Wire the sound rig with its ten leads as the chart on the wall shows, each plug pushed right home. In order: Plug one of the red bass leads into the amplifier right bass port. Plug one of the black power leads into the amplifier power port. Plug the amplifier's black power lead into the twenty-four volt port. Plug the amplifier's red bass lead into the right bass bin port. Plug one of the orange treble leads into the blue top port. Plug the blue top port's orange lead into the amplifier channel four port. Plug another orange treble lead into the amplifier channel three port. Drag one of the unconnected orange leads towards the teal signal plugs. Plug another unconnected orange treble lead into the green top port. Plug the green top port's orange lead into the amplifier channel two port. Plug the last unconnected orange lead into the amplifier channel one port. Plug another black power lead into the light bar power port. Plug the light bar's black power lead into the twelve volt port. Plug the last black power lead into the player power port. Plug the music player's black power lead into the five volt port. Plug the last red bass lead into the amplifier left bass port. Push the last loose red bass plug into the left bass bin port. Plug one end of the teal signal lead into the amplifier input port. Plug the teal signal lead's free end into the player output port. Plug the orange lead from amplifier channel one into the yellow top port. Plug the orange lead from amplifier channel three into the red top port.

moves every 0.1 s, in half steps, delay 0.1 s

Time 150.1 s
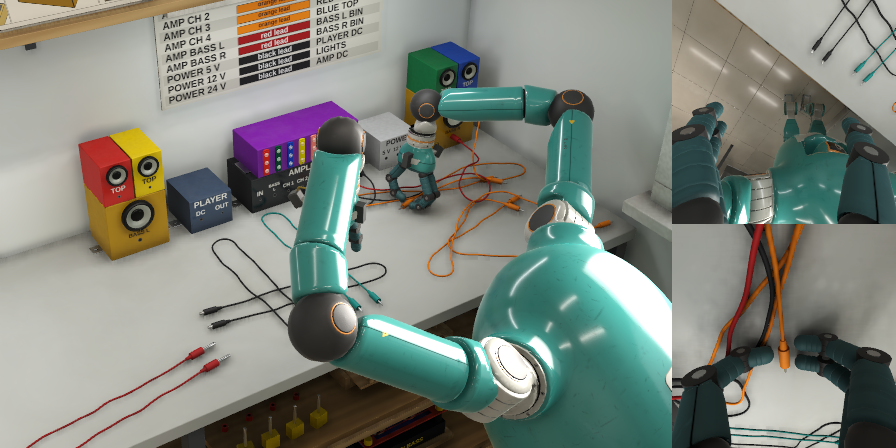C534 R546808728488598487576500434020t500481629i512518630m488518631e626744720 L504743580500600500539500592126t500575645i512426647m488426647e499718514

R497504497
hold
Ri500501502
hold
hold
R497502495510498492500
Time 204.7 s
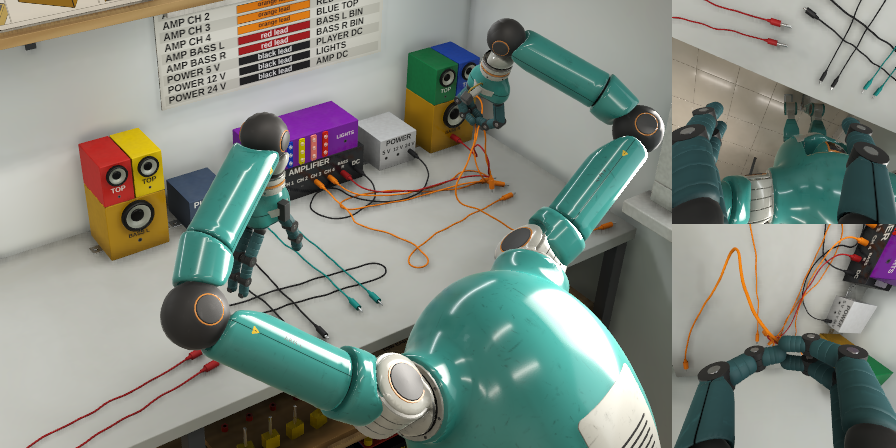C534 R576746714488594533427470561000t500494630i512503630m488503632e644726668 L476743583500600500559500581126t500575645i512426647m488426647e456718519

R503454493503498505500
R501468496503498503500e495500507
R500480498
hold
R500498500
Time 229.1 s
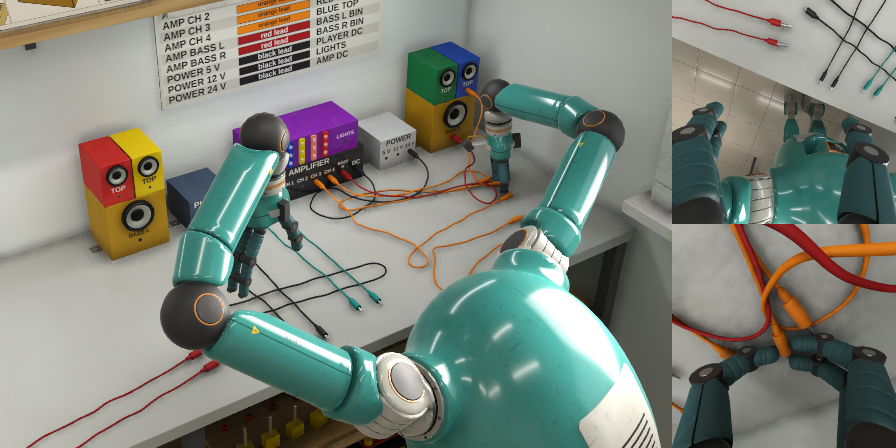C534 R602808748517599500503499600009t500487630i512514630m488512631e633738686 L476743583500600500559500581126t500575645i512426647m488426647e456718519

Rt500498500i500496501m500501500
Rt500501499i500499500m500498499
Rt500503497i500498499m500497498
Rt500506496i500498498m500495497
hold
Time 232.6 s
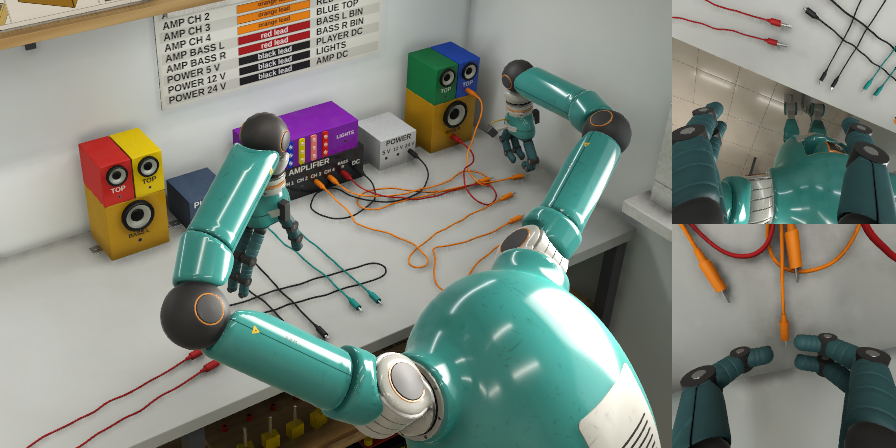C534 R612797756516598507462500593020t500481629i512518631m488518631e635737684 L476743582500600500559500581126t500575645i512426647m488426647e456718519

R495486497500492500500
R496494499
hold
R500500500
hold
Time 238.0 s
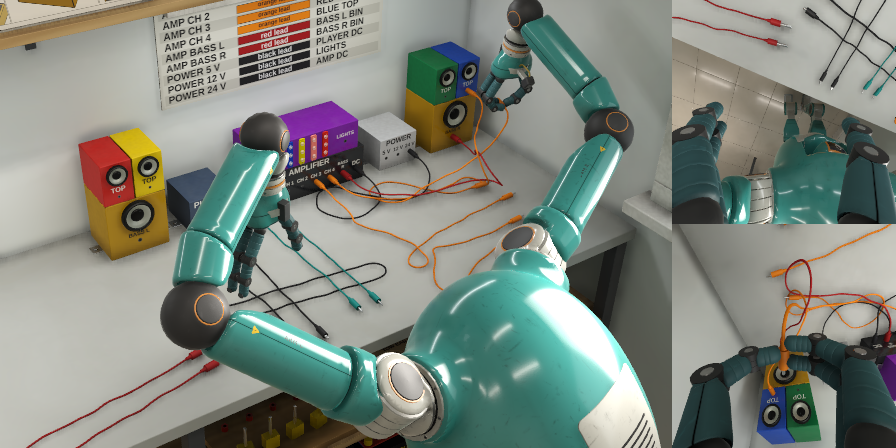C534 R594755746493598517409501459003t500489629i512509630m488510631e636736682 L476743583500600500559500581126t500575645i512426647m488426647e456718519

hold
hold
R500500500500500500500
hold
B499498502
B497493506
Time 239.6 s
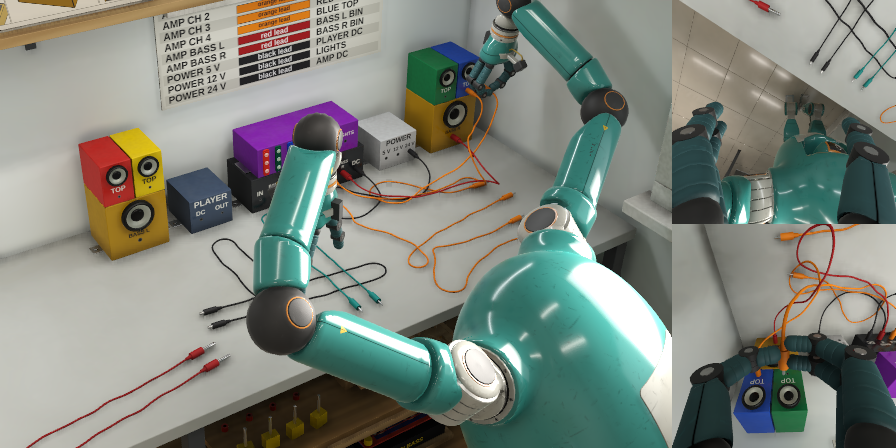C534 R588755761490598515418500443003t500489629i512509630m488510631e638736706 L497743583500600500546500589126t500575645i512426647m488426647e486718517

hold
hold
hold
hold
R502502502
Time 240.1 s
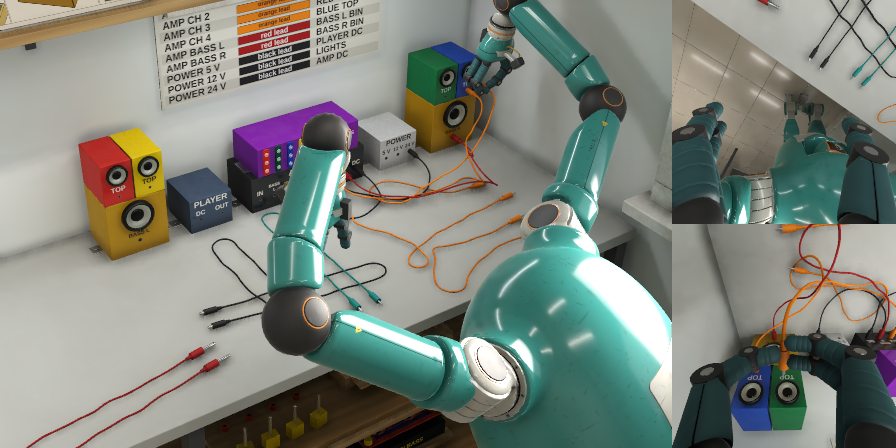C534 R587754763490598515419500441003t500489629i512509630m488510631e638736709 L499743583500600500544500590126t500575645i512426647m488426647e490718517

hold
hold
hold
R497526503
R490552508498500498500
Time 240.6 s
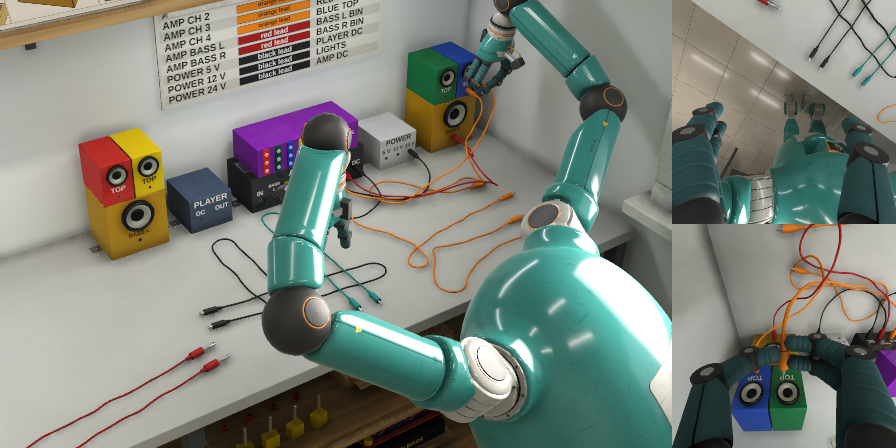C534 R587755763490598515419500441003t500489629i512509630m488510631e639736709 L499743583500600500544500590126t500575645i512426647m488426647e490718517

R480568523
R469572537498500500500
R465556547
R467534548
R476516538
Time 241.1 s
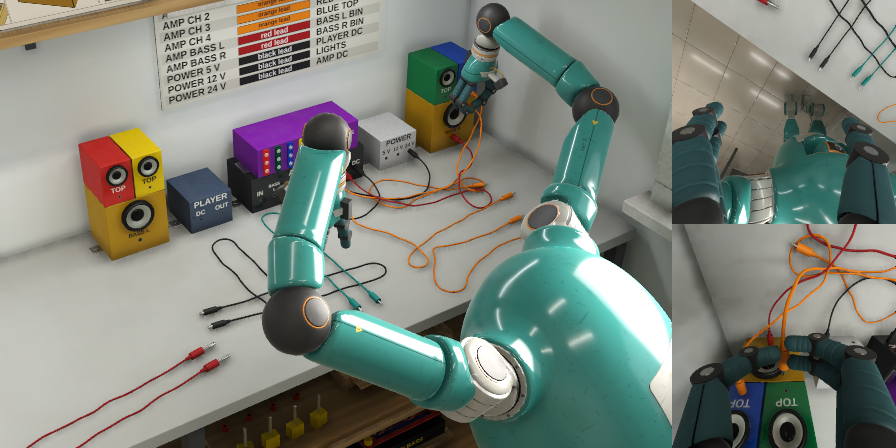C534 R581772772490599513419500441003t500489629i512509630m488510631e636738711 L499743583500600500544500590126t500575645i512426647m488426647e490718517

R484506522
R494500510
hold
hold
hold
R498500502
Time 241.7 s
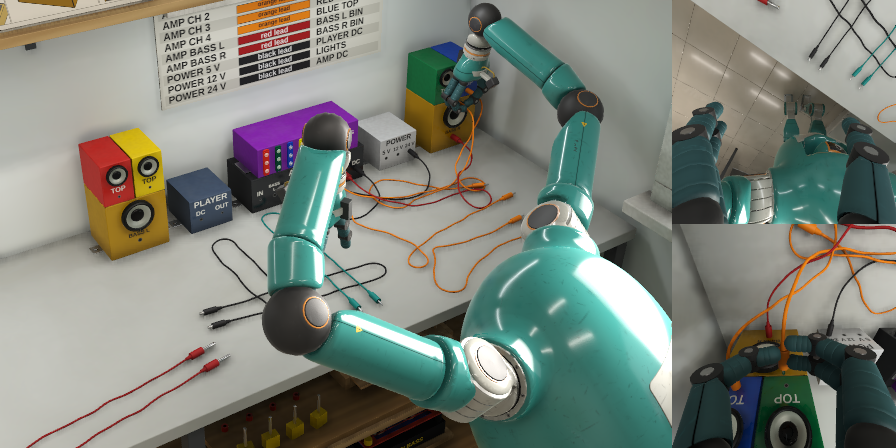C534 R578773776490599513419500441003t500489629i512509630m488510631e629742715 L499743583500600500544500590126t500575645i512426647m488426647e490718517

R495500505
R492498508
R492498510
R492500508
R494498510500498498500
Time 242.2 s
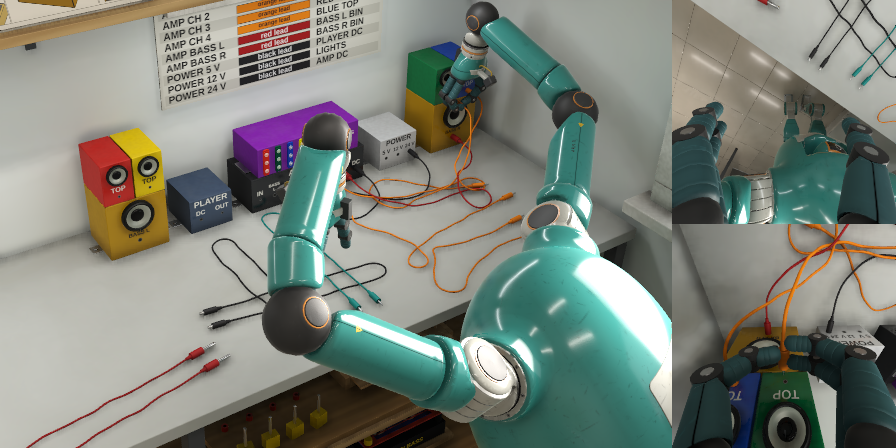C534 R576773778490599513419500441003t500489629i512509630m488510631e627743716 L499743583500600500544500590126t500575645i512426647m488426647e490718517

R494498510
R493498508
R492500508
R494502510
R494506510
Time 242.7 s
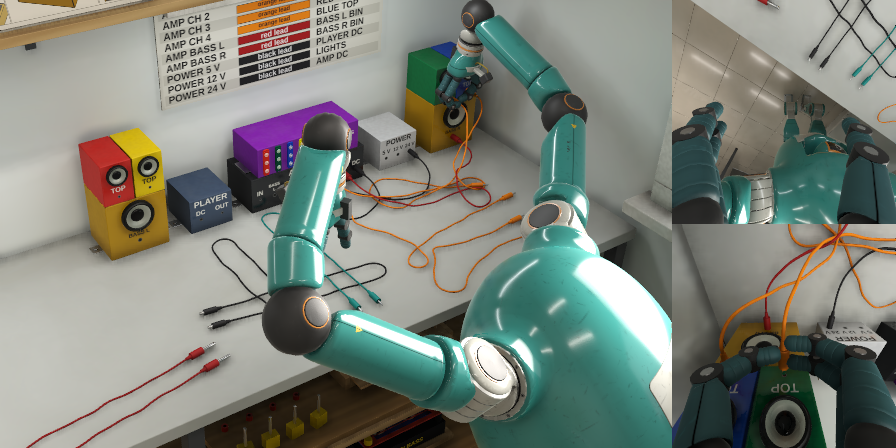C534 R574773780491599513420500440003t500489629i512509630m488510631e621746719 L499743583500600500544500590126t500575645i512426647m488426647e490718517

R496504509
R495500507
R495498507
R496498509
R494498511500500502500
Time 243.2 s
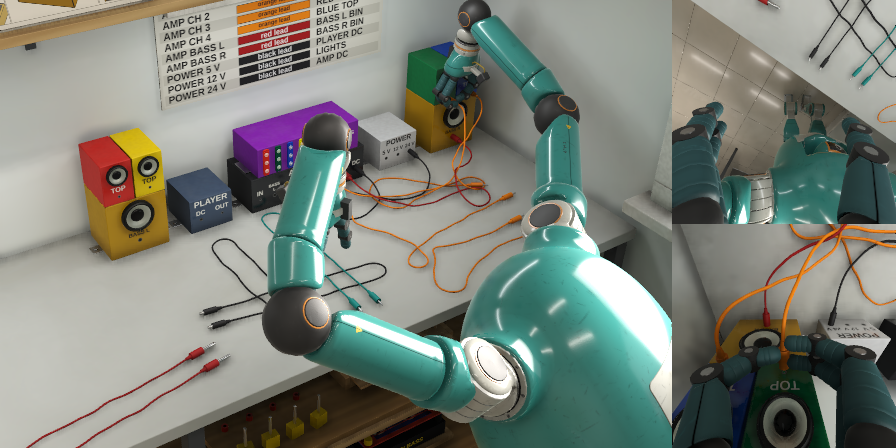C534 R573773782491599513420501440003t500489629i512508630m488510631e618747719 L499743583500600500544500590126t500575645i512426647m488426647e490718517

R492500512502500502500
R490500512505500503500
R490500512
R489500515505500503500
R485500518505500503500
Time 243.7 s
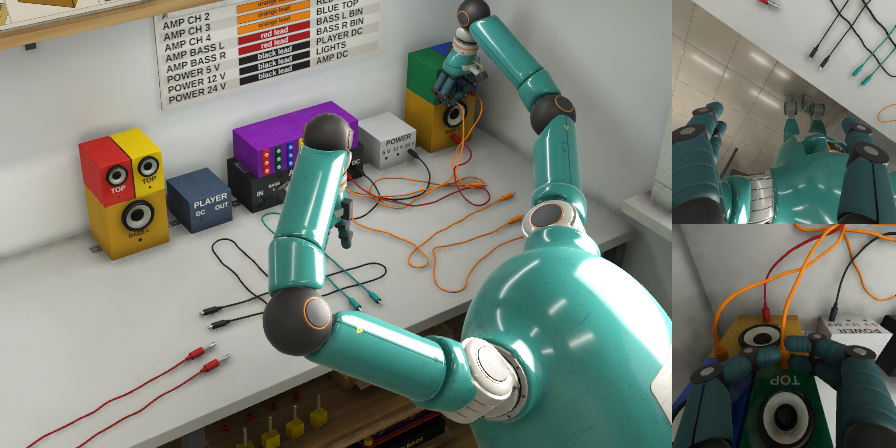C534 R572773783490599514420500440003t500489629i512508629m488510632e616747720 L500743583500600500544500590126t500575645i512426647m488426647e490718517

R489500515503500503500t500514491i500490495m500486492
R490500512
hold
R497504505500500500500
R497502503
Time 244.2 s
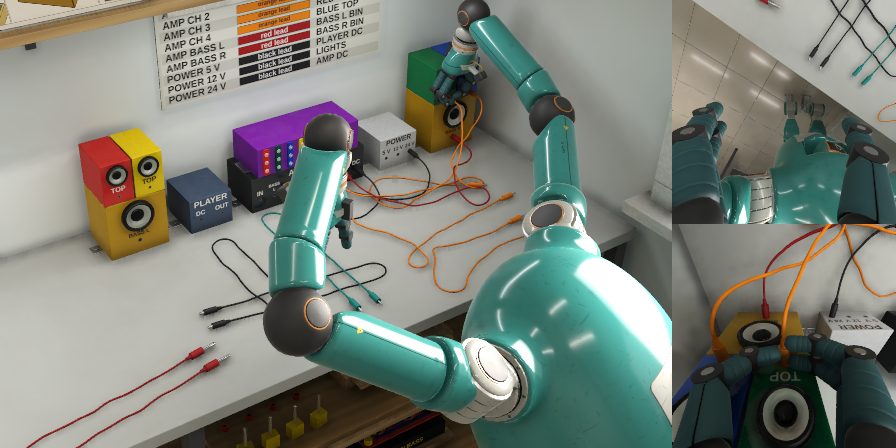C534 R572773784489598515420500440003t500489630i512509630m488510632e616748720 L500743582500600500544500590126t500575645i512426647m488426647e490718517

hold
hold
hold
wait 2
R493500508
hold
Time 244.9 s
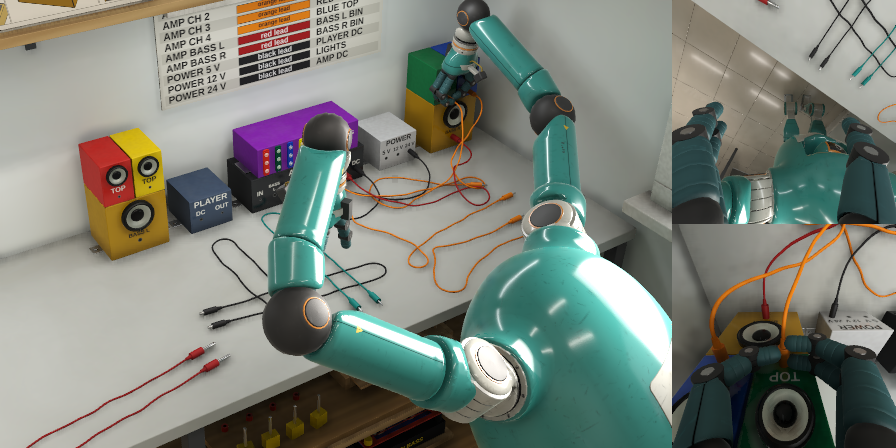C534 R572773784489598515420500441003t500488630i512509630m488510632e616747720 L499743583500600500544500590126t500575645i512426647m488426647e490718517

hold
R493502508
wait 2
R497502503t500513491i500491495m500487492
R500502498t500506495i500498498m500495495
Rt500497499i500505500m500503498
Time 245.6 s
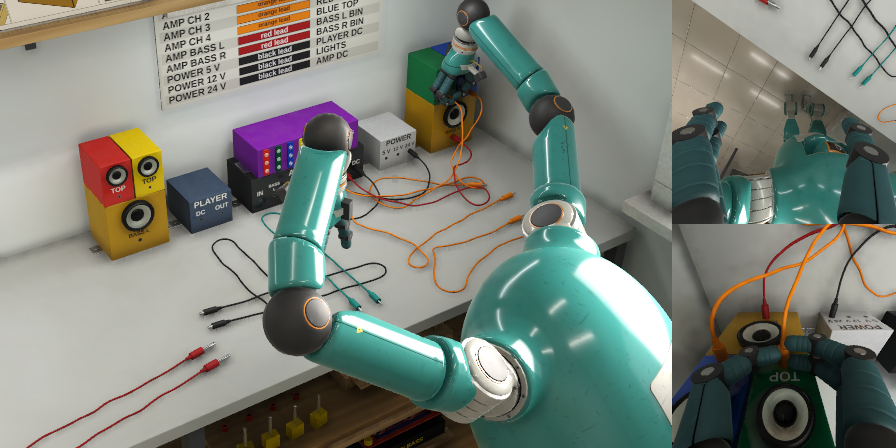C534 R572773784489598515420500441003t500488630i512509630m488510632e616747720 L499743583500600500544500590126t500575645i512426647m488426647e490718517

Rt500494500i500508501m500506499
Rt500493500i500508501m500507500
Ri500505501
Rt500498500i500502500m500502500
hold
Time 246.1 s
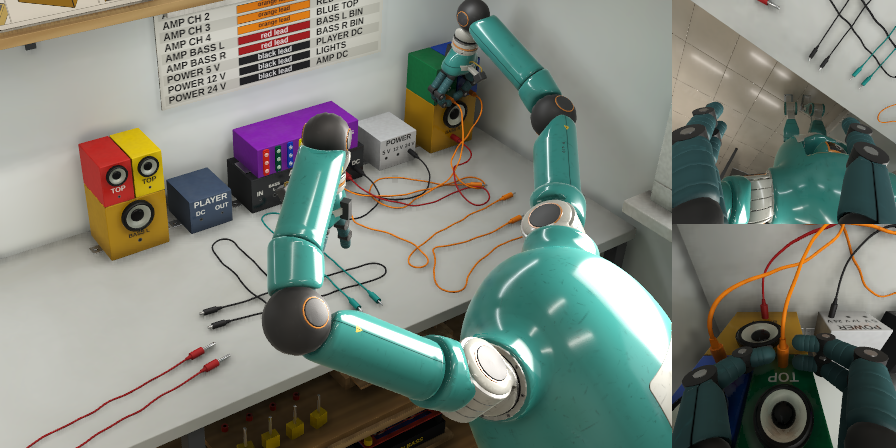C534 R571773784489598515420500440018t500481629i512517631m488517631e617747720 L499743583500600500544500590126t500575645i512426647m488426647e490718517

Rt500501500
hold
R502500500
hold
R502498500
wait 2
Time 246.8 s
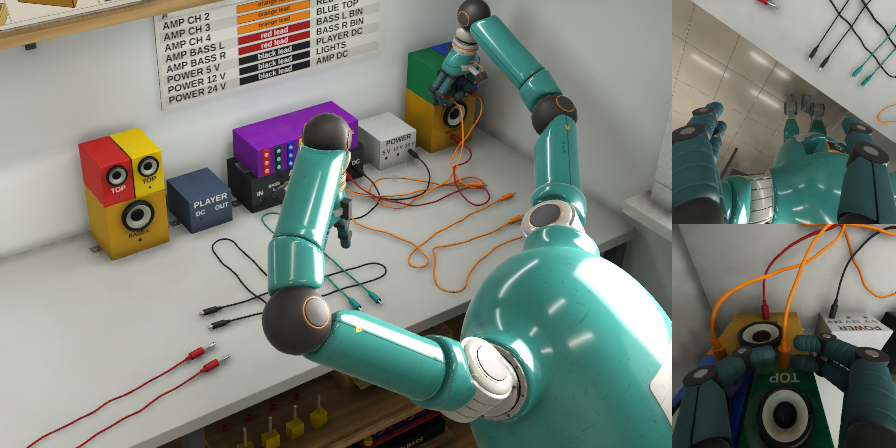C534 R572773784489598515420500440017t500482629i512517631m488517631e617747719 L499743583500600500544500590126t500575645i512426647m488426647e490718517

hold
R505476493
R512452481t500499500
R531450454
R546464431498500498500i500501500m500501500
R551478425
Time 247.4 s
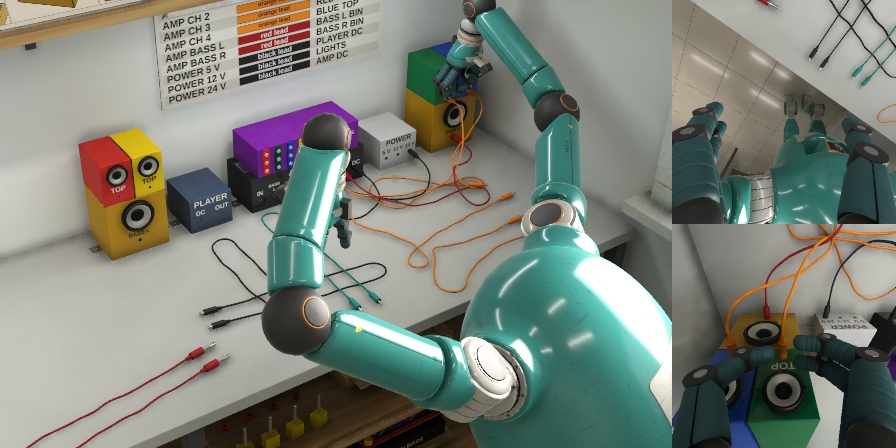C534 R575765779489598515420500440018t500482629i512517631m488517631e621745718 L499743583500600500544500590126t500575645i512426647m488426647e490718517

R541490436498500498500
R527496455
R514498472
R508500488
hold
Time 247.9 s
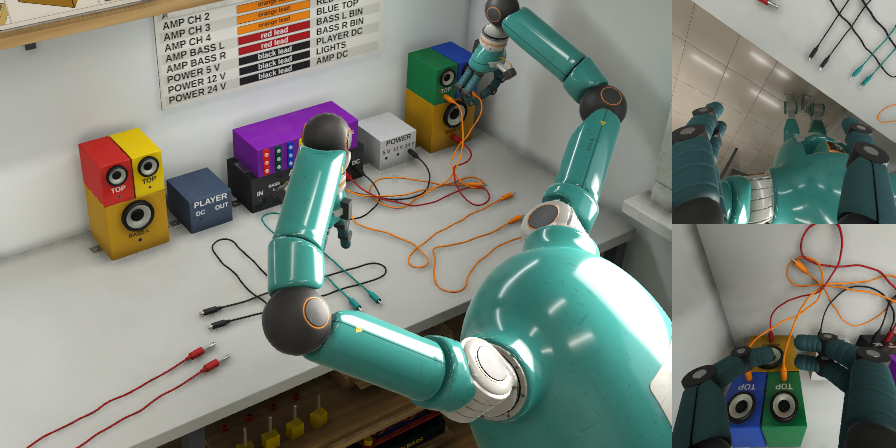C534 R584762765490598515420501441019t500481630i512518631m488518631e639736709 L499743583500600500544500590126t500575645i512426647m488426647e490718517

hold
hold
hold
B501504496
B504511491
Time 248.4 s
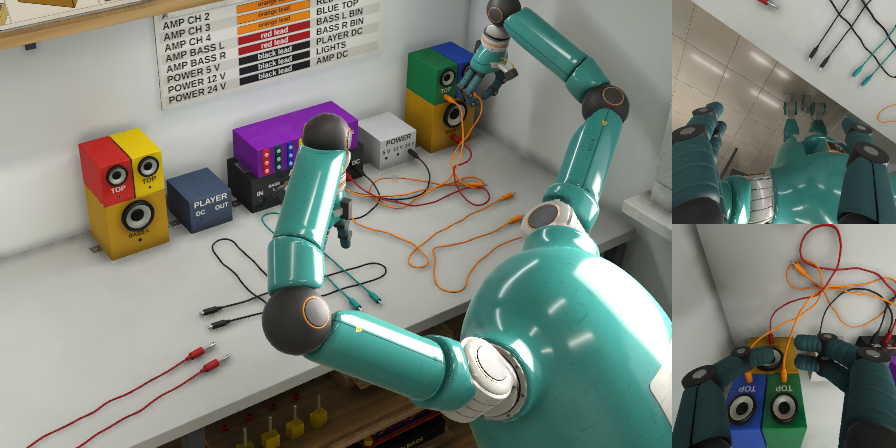C534 R585762765490598514420500441019t500481630i512518631m488518631e640736708 L499743583500600500544500590126t500575645i512426647m488426647e490718517

B508518484
B511524479
B513529475
B514531473
B514532473
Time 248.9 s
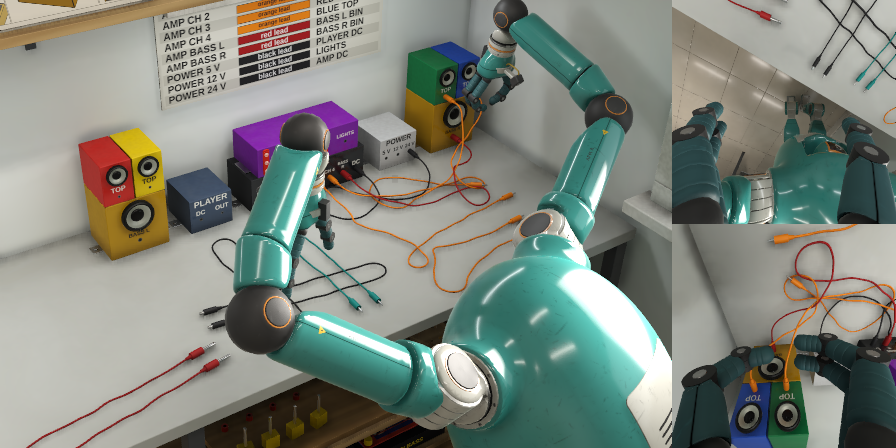C534 R589762756491598515415500448019t500481630i512518631m488518631e639736695 L488743582500600500552500586126t500575645i512426647m488426647e474718517

B513531474
B512527476
B510522480
B507516486
B504509492
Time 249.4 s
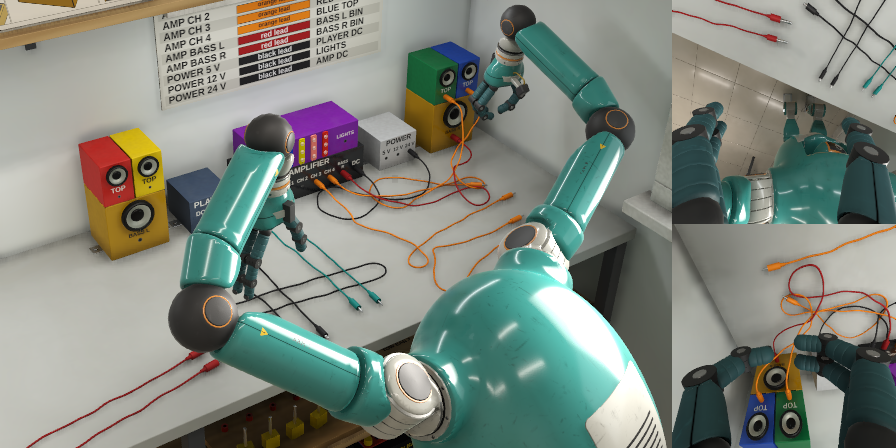C534 R591762747492598516411500455019t500481630i512518631m488518631e636736683 L477743582500600500558500581126t500575645i512426647m488426647e457718518

hold
hold
hold
hold
hold
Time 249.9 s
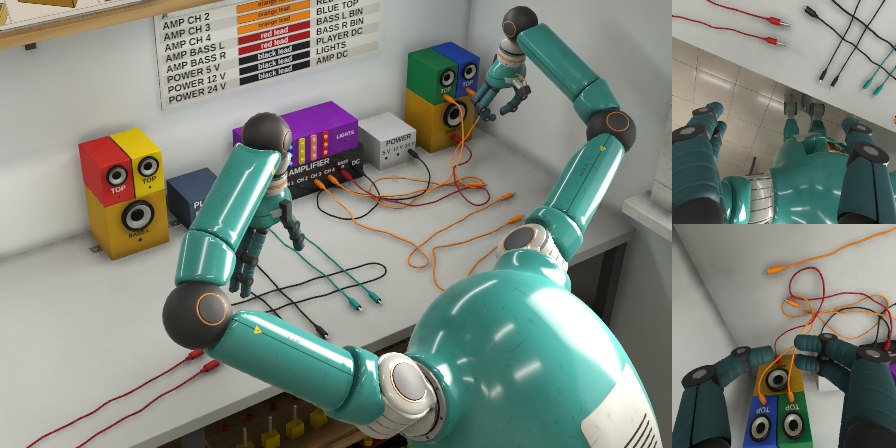C534 R592762747492598516411500455019t500481630i512518631m488518631e636736682 L477743582500600500559500581126t500575645i512426647m488426647e457718519

hold
hold
R498508500500518500500
R496516499500536500500
R494524499500552500500
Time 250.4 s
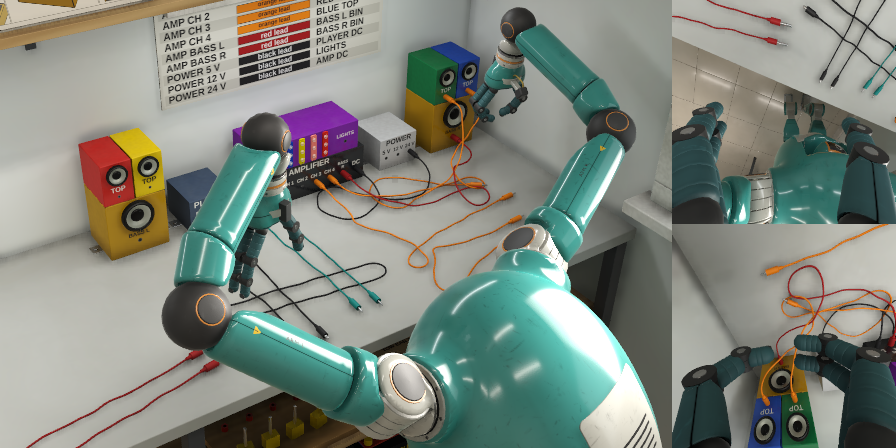C534 R592763747494598516407500463019t500481630i512518631m488518631e636736682 L477743582500600500559500581126t500575645i512426647m488426647e456718519

R494528499498564500500
R494532499498568500500
R491532498500568500500
R491530498500568500500
R492530500500568502500
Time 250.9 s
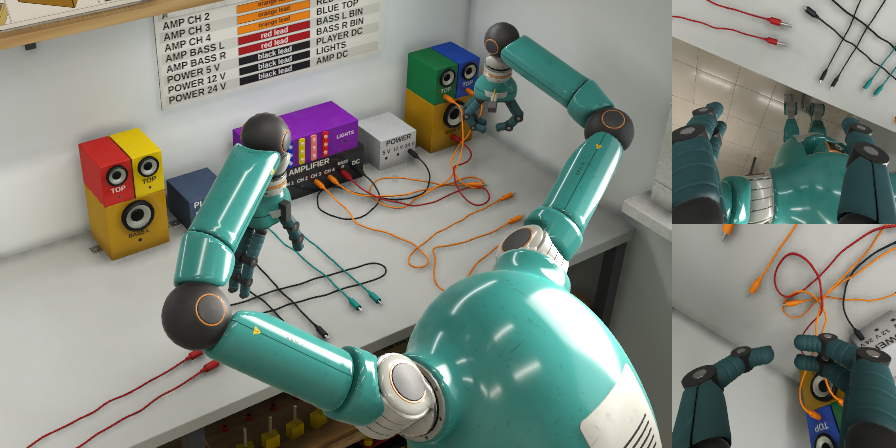C534 R590772746506598517404501529019t500481630i512518631m488518631e635735683 L477743582500600500559500581126t500575645i512426647m488426647e456718519

R492532500498570502500
R494532499498570500500
R494530501500568500500
R492530502500568500500
R492530500500570500500
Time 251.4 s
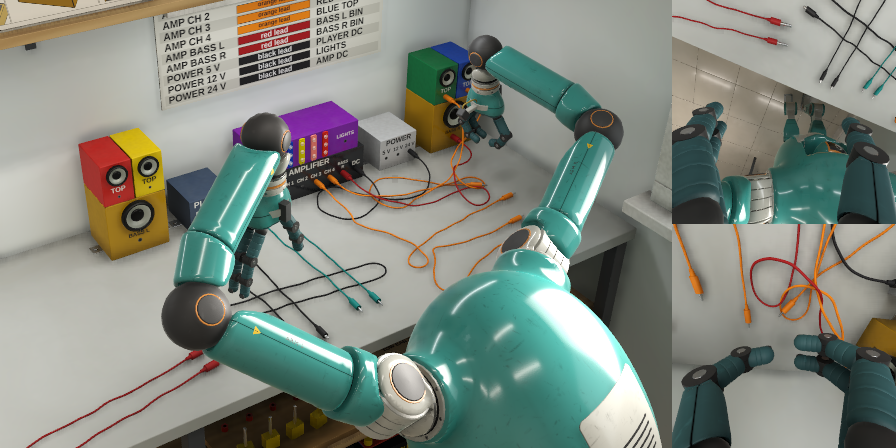C534 R588779746514598511436500577019t500481630i512518631m488518631e632738686 L477743582500600500559500581126t500575645i512426647m488426647e456718519

R494530499500568500500
R494526501500558500500
R496522501500548502500
R498516500500532502500
R498508500500518500500
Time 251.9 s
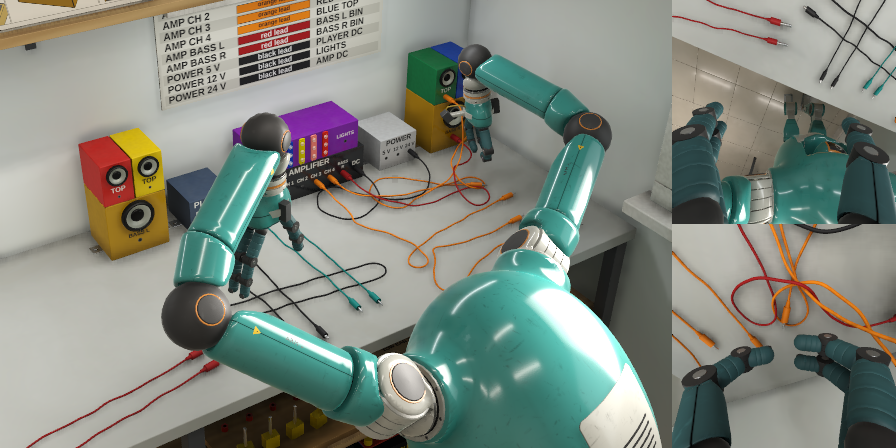C534 R587787746517599503487500599019t500481630i512518631m488518631e628742690 L477743582500600500559500581126t500575645i512426647m488426647e456718519

R498504500500508500500
hold
hold
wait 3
R498498500
hold
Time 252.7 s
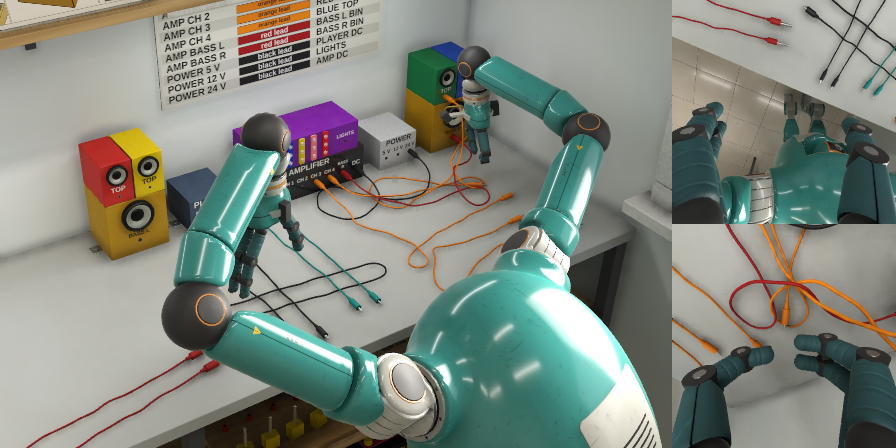C534 R587787746517598502490500600019t500481630i512518631m488518631e627742690 L477743582500600500559500581126t500575645i512426647m488426647e456718519

hold
hold
R512520499498522500500t500501500i500499500m500499500
R525538501498542500500t500503499i500498499m500497499
R531546499500550500500t500501500i500499500m500499500
R531546499500550500500t500503499i500498499m500498499
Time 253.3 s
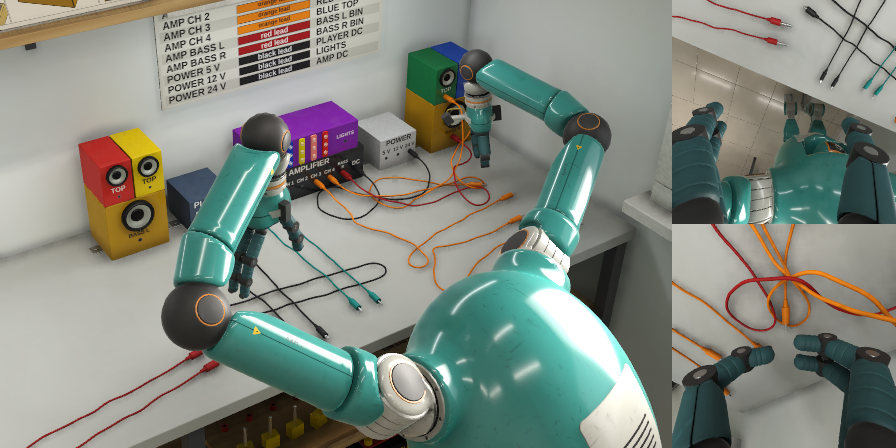C534 R590793746517598498510500599016t500483629i512517630m488516630e629741689 L477743582500600500559500581126t500575645i512426647m488426647e456718519

R529544500498550500500t500501500i500498500m500499500
R527544500498546500500i500499500
R514544499500528500500t500503499i500497499m500497499
R500540500500510500500t500500501i500500501m500499500
R494528501
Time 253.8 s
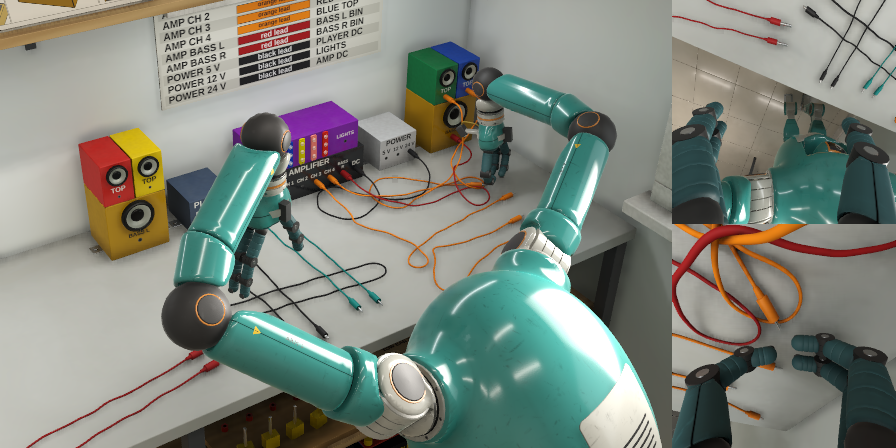C534 R596805746516598492545500589012t500485629i512514630m488514630e629741689 L477743582500600500559500581126t500575645i512426647m488426647e456718519

R496518501t500498501i500501501m500501501
R492508500t500499500
R488504501t500504500i500496500m500496500
R490502500t500505500i500495500m500495500
Rt500505500m500495500
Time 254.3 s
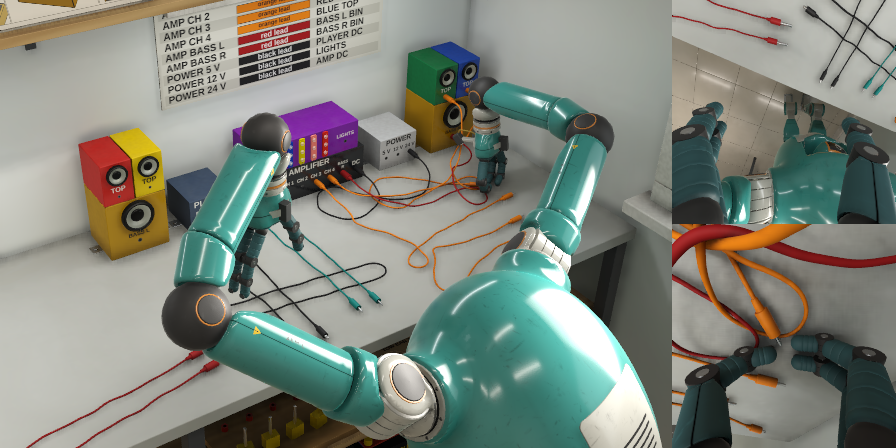C534 R594808746516598492545500589010t500486630i512513630m488513631e628743690 L477743582500600500559500581126t500575645i512426647m488426647e456718519

Rt500504500i500495501m500495500
Rt500504500i500496501m500495500
Rt500504500i500495500m500495500
R500502500500500500500t500504500i500495500m500495500
Rt500504500i500495500m500495500
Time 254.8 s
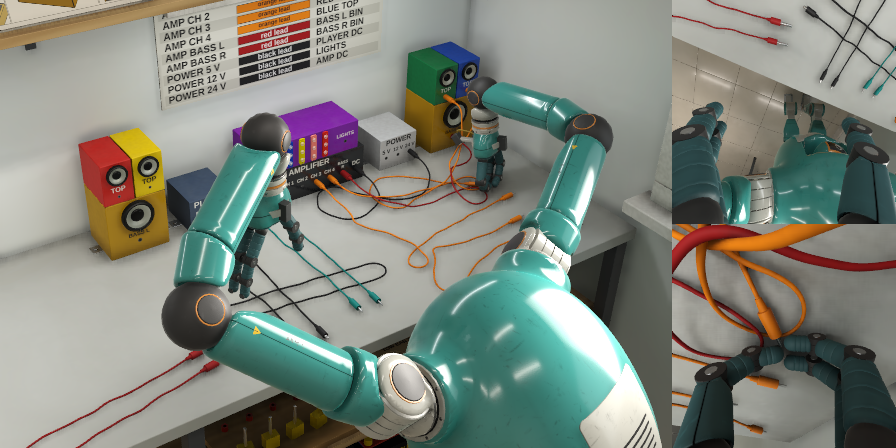C534 R594808746515598492545501589000t500492630i512507630m488506631e628743690 L477743582500600500559500581126t500575645i512426647m488426647e456718519

Rt500504500i500495501m500495500
Rt500501499i500499500m500498499
Rt500504496i500497498m500496497
R502498500t500507495i500495497m500494496
R508492500500498500500
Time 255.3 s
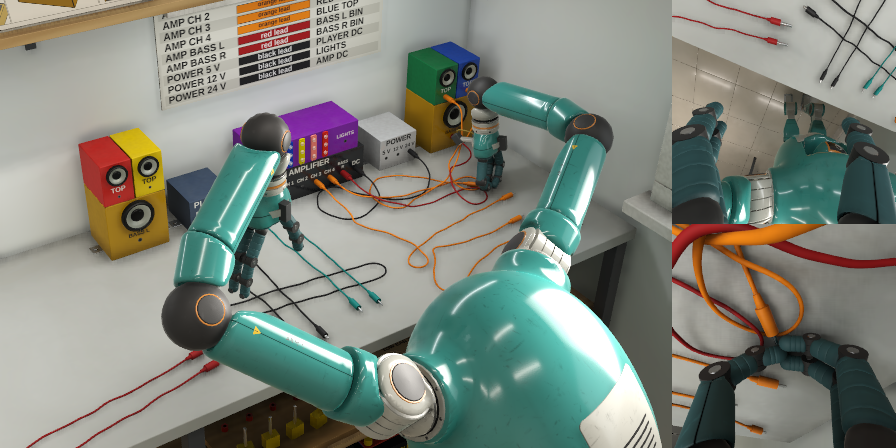C534 R594808746515598492545500589000t500494630i512504630m488503631e628742690 L477743582500600500559500581126t500575645i512426647m488426647e456718519

R523490503500490500500t500506497i500496498
R538494506500480500500
R544496513502478500500
R541498518502480500500e510494492
R539502520500484500500t500499500i500501501m500501500e507502496
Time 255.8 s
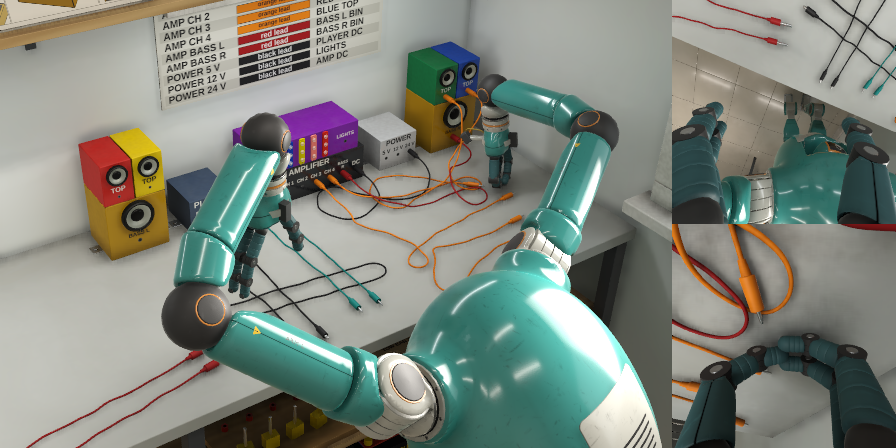C534 R601806747516598494534500594000t500496629i512503630m488502630e631739687 L477743582500600500559500581126t500575645i512426647m488426647e456718519

R538504522500486500500
R538504524500486500500m500501500
R538504524500486500500t500501499
R538506524500486500500t500502499i500499499
R536504523502488500500i500500499
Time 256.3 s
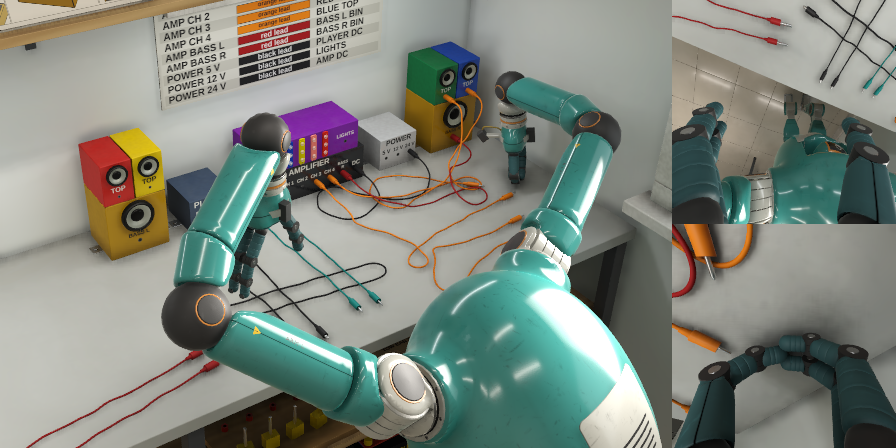C534 R612807754517598496519501598000t500494629i512504631m488504631e631740688 L477743582500600500559500581126t500575645i512426647m488426647e456718519

R522502516502492500500t500498500i500503500m500503500
Rt500491501i500510501m500509500
Rt500487501i500513501m500513500
Rt500488500i500512500m500512500
R500500500i500509500
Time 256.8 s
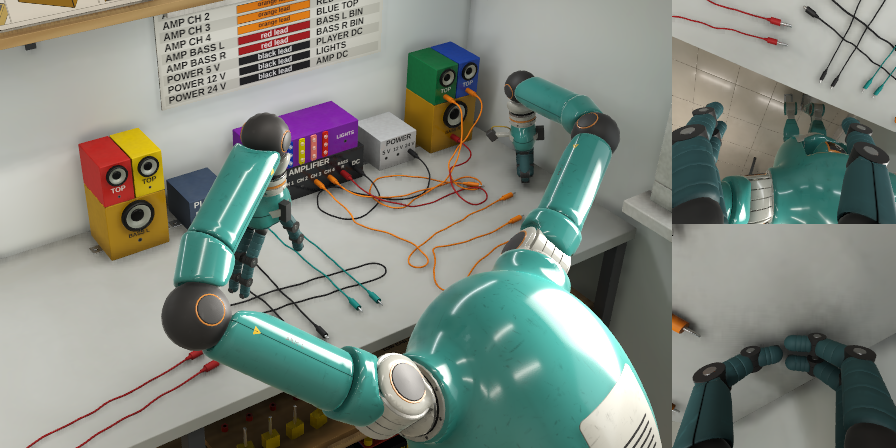C534 R616808757517599497514500599006t500488630i512511631m488511631e631741688 L477743582500600500559500581126t500575645i512426647m488426647e456718519

Rt500497499
Ri500501500m500501500
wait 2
R500498500
R498482498500498500500
R493464497500490500500
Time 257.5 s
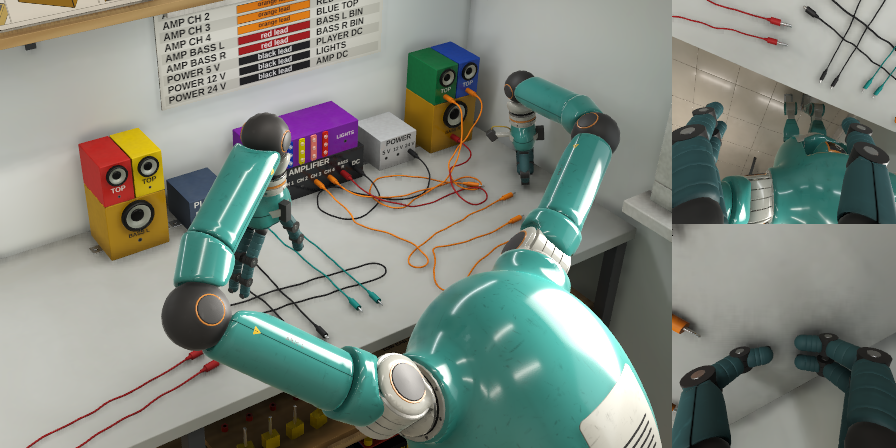C534 R616808757517598497514500599020t500481629i512518630m488518631e631741688 L477743582500600500559500581126t500575645i512426647m488426647e456718519

R478454494500470500500
R465454491500450498500
R463460492500448498500
R468468493500456500500
R478478494500470500500
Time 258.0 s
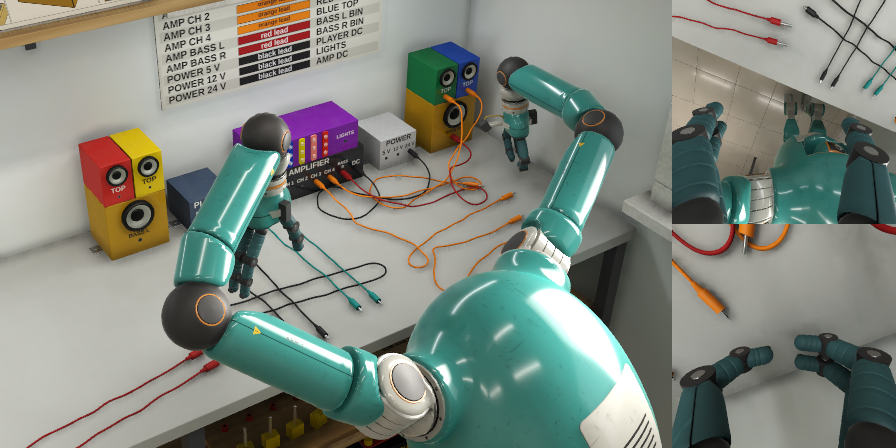C534 R610797755518598502484500599020t500481629i512518630m488518631e632738686 L477743582500600500559500581126t500575645i512426647m488426647e456718519

R489488496500482500500
R494496499
hold
R500500500500500500500
hold
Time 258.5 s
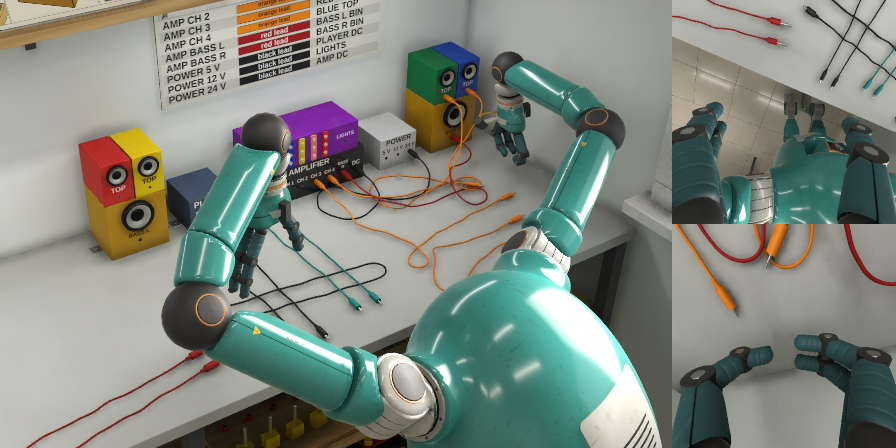C534 R607793755517598505468500595020t500481629i512518630m488518631e632737685 L477743582500600500559500581126t500575645i512426647m488426647e456718519

R498500498500502500500
R480500492500516500500
R457498483500532500500
R437494475500546500500
R426494469500554500500
R430494470498552502500
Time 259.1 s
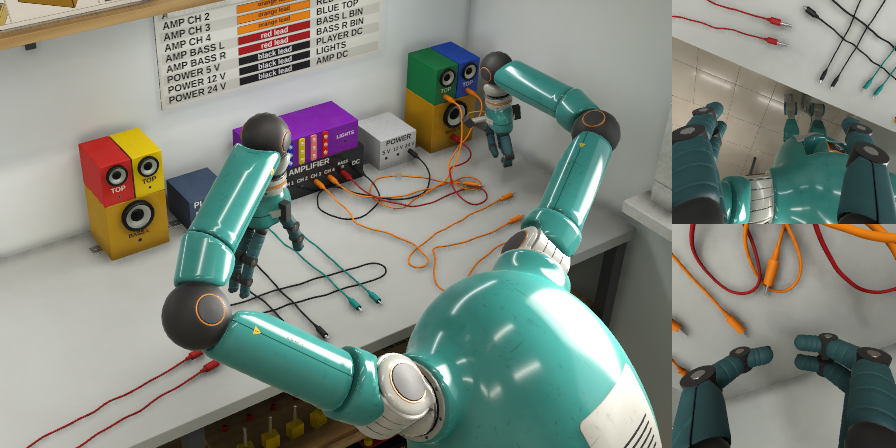C534 R596793750518598501495500600020t500481629i512518630m488518631e629741689 L477743582500600500559500581126t500575645i512426647m488426647e456718519

R444496477500542502500
R464498485500528500500
R477498491500518500500
hold
R498500498
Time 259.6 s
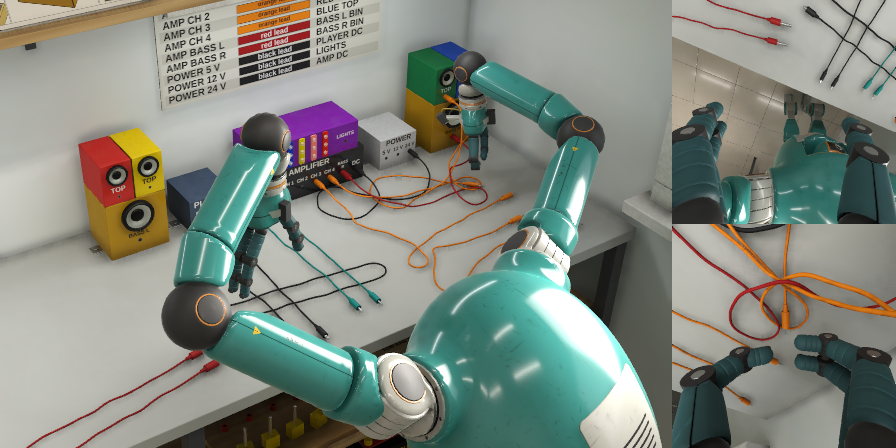C534 R585792745517599497523499597020t500481629i512518630m488518631e625745692 L477743582500600500559500581126t500575645i512426647m488426647e456718519

hold
hold
R500512502498516500500t500502500i500499500m500499500
R499524504498534500500t500504499i500498499m500497499
R499530506498540500500t500502500i500499500m500499500
R499528506500540500500t500503499i500498499m500497499
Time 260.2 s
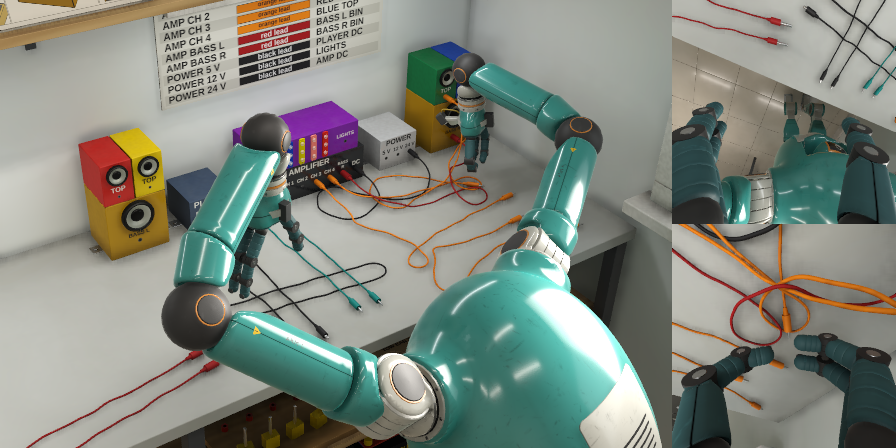C534 R584794746516599494536500593018t500482629i512517630m488517631e624746693 L477743582500600500559500581126t500575645i512426647m488426647e456718519

R499528506500538500500t500499501i500500501m500500501
R497530507500536500500m500501500
R491534506500522500500m500501500
R485536505
R488530503
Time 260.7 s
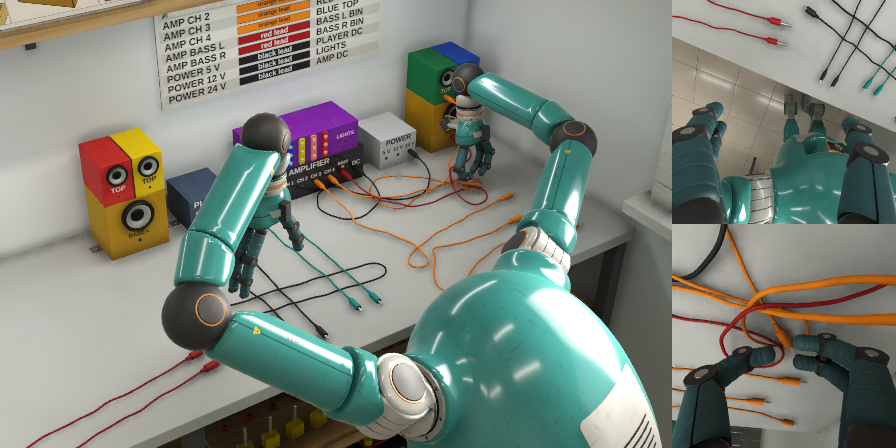C534 R583804747513598489564500577017t500483630i512517631m488517630e622750695 L477743582500600500559500581126t500575645i512426647m488426647e456718519

R496522501500500500500
R500512500
R500508500500498500500
R500504500500482500500
R502504498500466500500
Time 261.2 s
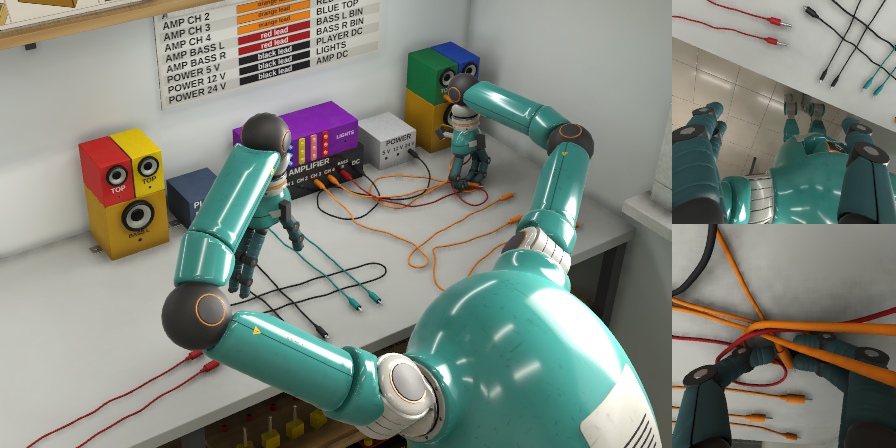C534 R582808747513598489563500577017t500482630i512517631m488516630e622751696 L477743582500600500559500581126t500575645i512426647m488426647e456718519

R502504498500460500500
R502504498500458500500i500499500
R500502498500458500500
R498502498500464500500
R498504500500480500500
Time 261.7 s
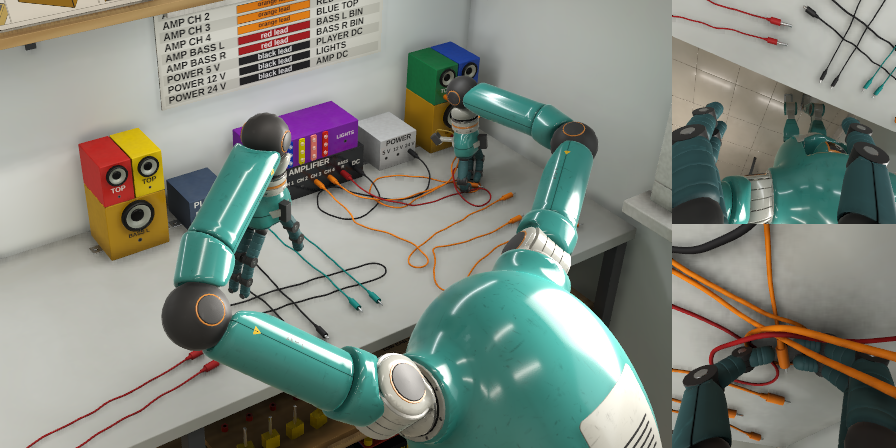C534 R583808747516599494533500594017t500482630i512517630m488516630e623749695 L477743582500600500559500581126t500575645i512426647m488426647e456718519

R500504500
Ri500500501
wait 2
Rt500505500i500496501m500495500
R498502500
hold
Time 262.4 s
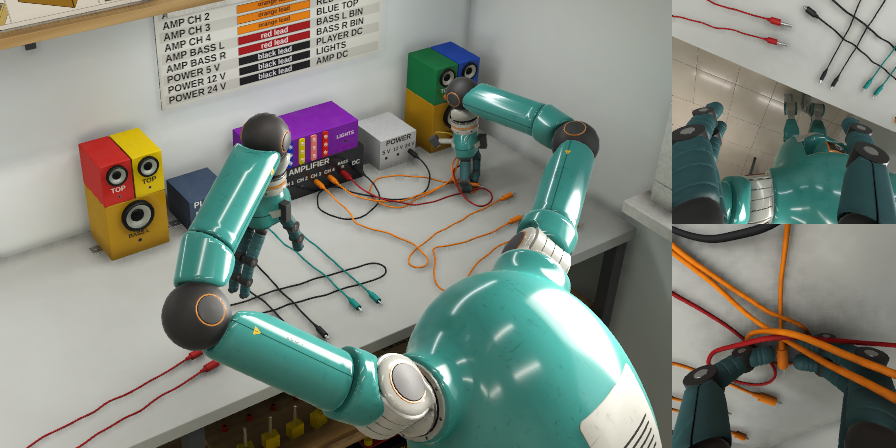C534 R583808747516599496525500597015t500483630i512516630m488516630e624749694 L477743582500600500559500581126t500575645i512426647m488426647e456718519

Rt500504500i500495500m500495500
Rt500498500i500495500m500495500
R500502498t500498500i500495500m500501500
Ri500495500m500501500
Rt500503498i500499499m500498499
